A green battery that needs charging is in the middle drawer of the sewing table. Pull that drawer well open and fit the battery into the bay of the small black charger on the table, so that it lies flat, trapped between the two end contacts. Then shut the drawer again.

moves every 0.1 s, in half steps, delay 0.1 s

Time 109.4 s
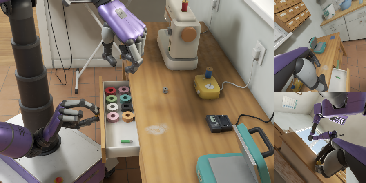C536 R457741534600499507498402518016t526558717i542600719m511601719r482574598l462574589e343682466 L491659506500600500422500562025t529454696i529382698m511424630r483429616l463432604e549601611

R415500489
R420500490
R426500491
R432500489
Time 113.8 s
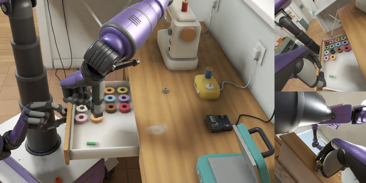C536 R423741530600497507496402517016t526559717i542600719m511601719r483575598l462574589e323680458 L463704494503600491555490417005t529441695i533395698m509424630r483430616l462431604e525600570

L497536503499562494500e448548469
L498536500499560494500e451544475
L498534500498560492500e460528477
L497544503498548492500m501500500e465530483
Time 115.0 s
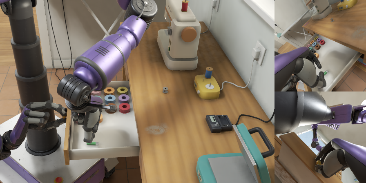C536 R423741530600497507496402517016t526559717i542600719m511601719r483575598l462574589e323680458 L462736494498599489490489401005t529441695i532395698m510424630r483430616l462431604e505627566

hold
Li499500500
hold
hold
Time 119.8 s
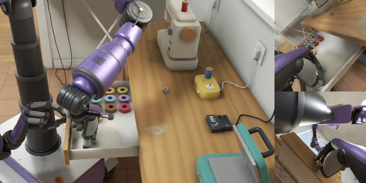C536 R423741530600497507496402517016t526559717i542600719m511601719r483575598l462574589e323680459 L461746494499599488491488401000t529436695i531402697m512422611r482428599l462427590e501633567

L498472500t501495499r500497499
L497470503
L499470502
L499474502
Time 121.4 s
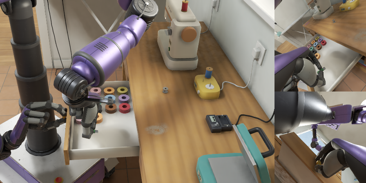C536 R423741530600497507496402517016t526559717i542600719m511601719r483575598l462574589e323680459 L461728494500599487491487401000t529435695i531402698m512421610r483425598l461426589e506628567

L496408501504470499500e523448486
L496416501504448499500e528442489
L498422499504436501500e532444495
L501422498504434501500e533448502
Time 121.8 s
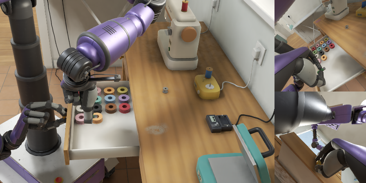C536 R423741530600497507496402517016t526559717i542600719m511601719r483575598l462574589e323680459 L461709495505599487519487403000t529435695i531402698m512421610r483425598l461426589e513617567

L509422496505434503500e540448511
L519424494503434503500e543460525
L533432492503434505500e544480537
L547440491503434505500
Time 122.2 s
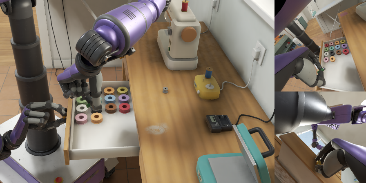C536 R423741530600497507496402517016t526559717i542600719m511601719r483575598l462574589e323680459 L464693494512599494564488424000t529435695i531402698m512421610r483425598l461426589e523606570

L559454490503434503500
L567466488501434504500
L573480487501434504500e538504557
L577490488500434502500e536504557
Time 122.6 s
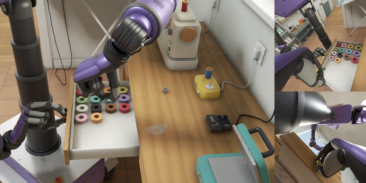C536 R423741530600497507496402517016t526559717i542600719m511601719r483575598l462574589e323680459 L479684491511599504595491471000t529435695i531402698m512421610r483425598l461426589e535604585

L577496486500434502500e528518559
L577500488500434502500e524526560
L580500490499434502500
L580500490498434500500
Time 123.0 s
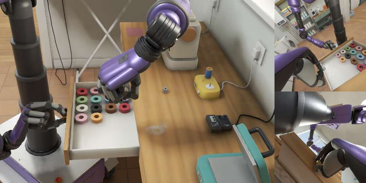C536 R423741530600497507496402517016t526559717i542600719m511601719r483575598l462574589e323680459 L496684488506599511597492521000t529435695i531402698m512421610r483425598l461426589e542607599

L580498490498434500500
L580500490496434501500t499495498i501506497
L579500494496434501500e518510561
L579500496496434501500e518502559
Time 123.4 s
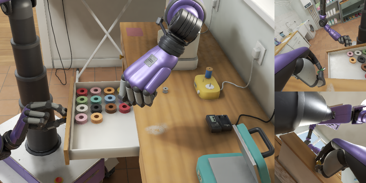C536 R423741530600497507496402517016t526559717i542600719m511601719r483575598l462574589e323680459 L511684486500599514579492561000t528435695i531402698m512421610r483425598l461426589e547608610

L582498497496434501500e516502560
L581498502496434501500e514504558
L579500506496434501500e510508559
L578500510494436501500e509506555
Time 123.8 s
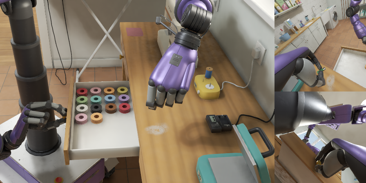C536 R423741530600497507496402517016t526559717i542600719m511601719r483575598l462574589e323680459 L530684486490599511533493594000t528435695i531402698m512421610r483425598l461426589e552606629

L577500515496436499500
L578500517496434499500
L576498519496434499500
L573500522496436501500
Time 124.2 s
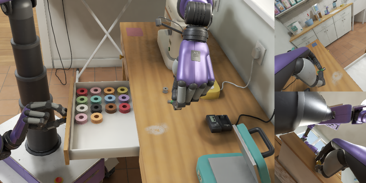C536 R423741530600497507496402517016t526559717i542600719m511601719r483575598l462574589e323680458 L547684488485599503482494598000t527435695i531402698m512421610r483425598l461426589e554606643

L571500524496436499500
L572502526498434499500
L570502527500434498500e494516499
L570502527500436498500e493516487
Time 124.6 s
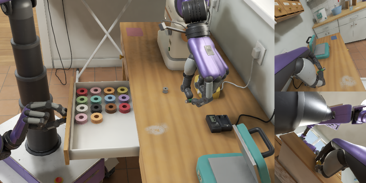C536 R423741530600497507496402517016t526559717i542600719m511601719r483575598l462574589e323680458 L562684492484598493441496581000t527435695i531402698m512421610r483425598l461426589e553608649

L570504527500436498500e492520475
L569508525500436498500e491524463
L567512523501436498500e490524447
L564518520501438498500e487526437
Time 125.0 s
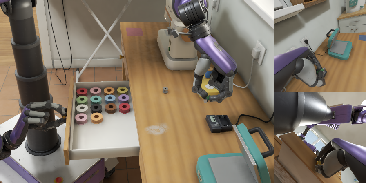C536 R423741530600497507496402517016t526559717i542600719m511601719r483575598l462574589e323680459 L578685497489598483410497543000t527435695i531402698m512421610r483425598l461426589e552612650

L557522517501442496500e484528432
L551526517503446495500e483528426
L542530513503452495500e482526424
L531534509503458495500e481526426
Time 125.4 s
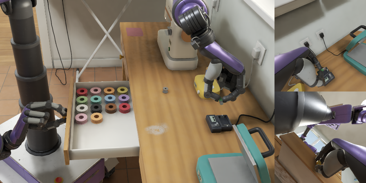C536 R423741530600497507496402517016t526559717i542600719m511601719r483575598l462574589e323680459 L591690501497598479400497500000t527435695i531402698m512421610r483425598l461426589e550617642

L526536506503470495500e482522439
L524536505503486497500
L517532504501496498500
L511526504
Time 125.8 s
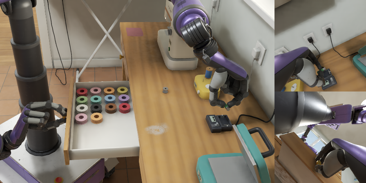C536 R423741530600497507496402517016t526559717i542600719m511601719r483575598l462574589e323680459 L598699502501598480402498482000t527435695i531402698m512421610r483425598l461426589e547621634

L505514503
hold
hold
hold
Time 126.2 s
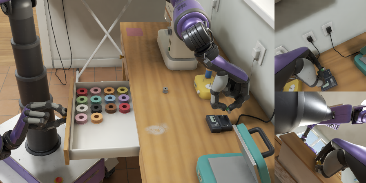C536 R423741530600497507496402517016t526559717i542600719m511601719r483575598l462574589e323680459 L599701502502598480402499483000t527435695i531402698m512421610r483425598l461426589e546622634

hold
L498498500e504484474
Le513464474
Le516456474
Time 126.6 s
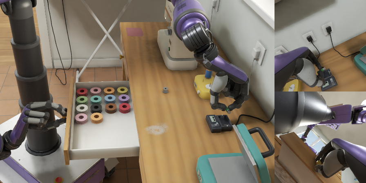C536 R423741530600497507496402517016t526559717i542600719m511601719r483575598l462574589e323680459 L599702502503598480402499482000t527435695i531402698m512421610r483425598l461426589e547621634

Le514456474
L499496502e514456472
Le514454470
Le511456469
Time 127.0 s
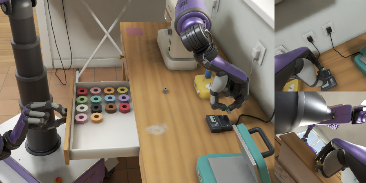C536 R423741530600497507496402517016t526559717i542600719m511601719r483575598l462574589e323680459 L599702502503598479402500482000t527435695i531402698m512421610r483425598l461426589e552608633

Le509456467
Le506458466
Le506458464
Le504460464
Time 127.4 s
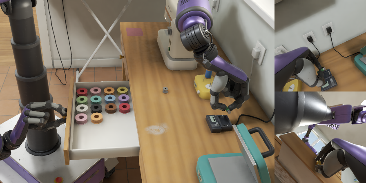C536 R423741530600497507496402517016t526559717i542600719m511601719r483575598l462574589e323680459 L599702502503598479402500482000t527435695i531402698m512421610r483425598l461426589e554599631

Le503456458
Le500466463
hold
hold
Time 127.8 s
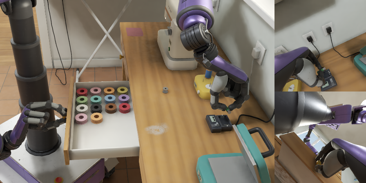C536 R423741530600497507496402517016t526559717i542600719m511601719r483575598l462574589e323680459 L599701501503598479402499483000t527435695i531402698m512421610r483425598l461426589e556589628

hold
hold
L498512499
L499526494e489522462
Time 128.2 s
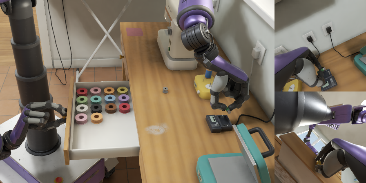C536 R423741530600497507496402517016t526559717i542600719m511601719r483575598l462574589e323680459 L599702502503598480402499482000t527435695i531402698m512421610r483425598l461426589e556588628

L499532494500498500500
L499524494500498500500
L497520497
L496520499
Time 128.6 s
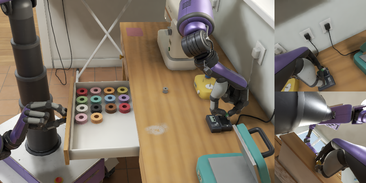C536 R423741530600497507496402517016t526559717i542600719m511601719r483575598l462574589e323680458 L599708500502598480402498482000t527435695i531402698m512421610r483425598l461426589e555591625

L498518500
L499514502
L499508502
L496506501
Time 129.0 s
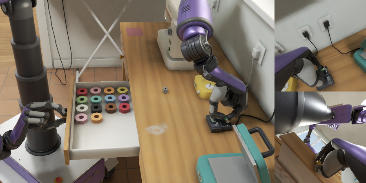C536 R423741530600497507496402517016t526559717i542600719m511601719r483575598l462574589e323680458 L599713500502598480402498482000t527435695i531402698m512421610r483425598l461426589e554594623

hold
Rt500528490m500489495
L499498502
hold
Lt500497499i501505498
L497498503t500499500i500502500
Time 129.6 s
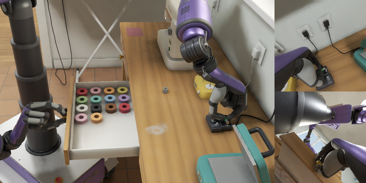C536 R423741530600497507496402517016t526559717i542600719m512601719r483575598l462574589e323680459 L599713500502598480402499482000t527435695i531402698m512421610r483425598l461426589e554595623

L497498503t500501500i500499500l500500501
Lt500502500i500498500l500500501
L499496502t500505500i499494500m500500501r500500501
L499492502t501508500i499492500m500501505r500501503l501501502
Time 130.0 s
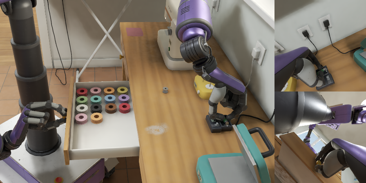C536 R423741530600497507496402517016t526559717i542600719m512601719r483575598l462574589e323680459 L599714500502598480402499482000t527436695i531401698m512421610r483425598l461426589e554595624

L499488502t501509500i498490500m499501510r499500506l502505505
L497482503t501507500i499493500m499501510r500502507l501502505e495496481
L499474502m499500510r500501507l501503509
L500462500t501502501i500499500m500498506r501505507
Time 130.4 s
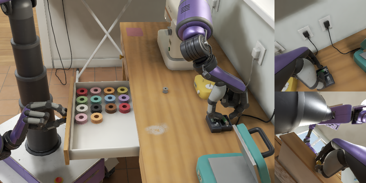C536 R423741530600497507496402517016t526559717i542600719m512601719r483575598l462574589e323680459 L599711500502598480402499482014t528446695i530389698m511423620r482426605l462430595e555592624

L499460502m500500504r500504506l501501507
L498464500m500500504r500502506l501500503
L498472500l501500503
L498482500m500500503r500499503
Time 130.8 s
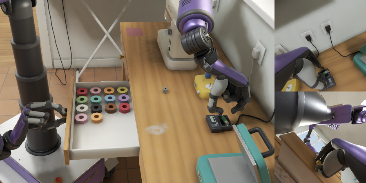C536 R423741530600497507496402517016t526559717i542600719m512601719r483575598l462574589e323680459 L599704500503598480402499482016t529448696i530388698m511422626r483430613l462431602e556590626

Lm500501503
hold
hold
Lt500501501i499498503
Lt500512511i497483514
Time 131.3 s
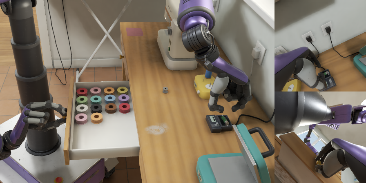C536 R423741530600497507496402517016t526559717i542600719m512601719r483575598l462574589e323680459 L599702500502598480402499482016t529448696i530388699m511424629r483429615l463431604e556589626

Lt498537522i495457522
L499498502t498555519i496441514
Lt498555507i501452502
Lt499533499
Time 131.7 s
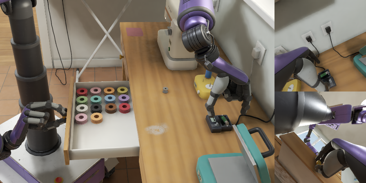C536 R423741530600497507496402517016t526559717i542600719m512601719r483575598l462574589e323680459 L599702500502598480402499482090t527494719i524333720m511424630r483429615l463431604e556589626

hold
Lt500504499i500498500
hold
hold
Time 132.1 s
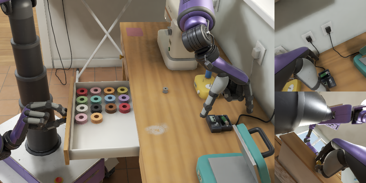C536 R423741530600497507496402517016t526559717i542600719m512601719r483575598l462574589e323680459 L599702500502598480402499482121t526517717i527317717m511424630r483429615l463431604e556589626

hold
L498498500504512499500t500489501i500507502e496500482
L496498499509524496500t500484501i500511502
L498496500513530493500t500485501i500511502
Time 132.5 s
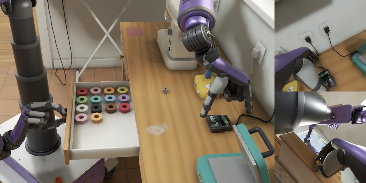C536 R423741530600497507496402517016t526559717i542600719m512601719r483575598l462574589e323680459 L599702500502598482401500488112t527511718i527322719m511424630r483429615l463431604e556588626

L496496501513532493500t500488500i500512500
L496496501513532493500t500487500i500511500e499492486
L496496501510534491500t500487500i500510500
L496496501510534491500t500487500i500511500
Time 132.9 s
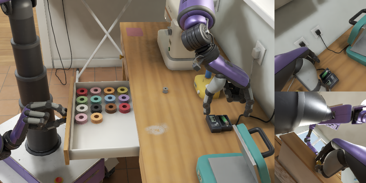C536 R423741530600497507496402517016t526559717i542600719m512601719r483575598l462574589e323680459 L599702500504600492401505513086t527493718i527339720m511424630r483429616l463431604e557584627

L494498501510532491500t500489500i500511500
L494498501510532489500t500490500i500510500e498496492
L492498502507534488500t500491500i500511500
L493498504507534488500t500491500i500511500
